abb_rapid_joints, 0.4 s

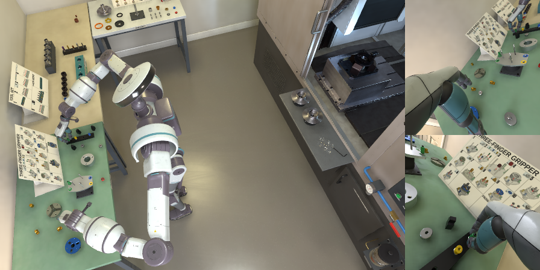R joints 56 68 -73 100 69 -35 5, 627 -370 39, 0 1 -100, 87 49 0, 0, tips 21 45 153, 24 74 154, 9 54 91. L joints 41 77 -45 122 71 -51 8, 542 328 195, 1 0 -100, -82 57 -1, 119, tips 21 14 152, 30 -130 154, 6 -130 154. Torso joints 568. Base. Camera -76 993 1805, -11 -52 -84, -96 28 -5
T_ROB_R: MoveAbsJ [55.7,68.3,-72.6,100.2,68.6,-34.6,4.8], vmax, fine, tool0;
T_ROB_R: g_MoveTo 0.0;
T_ROB_R: Set_thumb [21.3,44.7,153.2];
T_ROB_R: Set_index [23.9,73.7,154.5];
T_ROB_R: Set_middle [8.8,54.3,91.4];
T_ROB_L: MoveAbsJ [41.5,76.9,-44.9,122.0,70.6,-50.6,8.1], vmax, fine, tool0;
T_ROB_L: g_MoveTo 119.0;
T_ROB_L: Set_thumb [21.4,13.6,151.9];
T_ROB_L: Set_index [29.9,-129.6,153.6];
T_ROB_L: Set_middle [5.8,-130.1,154.5];
Set_torso [567.6];
Set_base [0.0,0.0,0.0];

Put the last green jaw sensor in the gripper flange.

T_ROB_R: MoveAbsJ [56.1,68.5,-72.3,100.8,68.8,-35.3,5.0], vmax, fine, tool0;
T_ROB_R: g_MoveTo 0.2;
T_ROB_R: Set_thumb [22.3,50.7,151.2];
T_ROB_R: Set_index [24.9,66.8,152.4];
T_ROB_R: Set_middle [8.8,53.8,85.6];
Set_base [0.0,0.1,0.0];
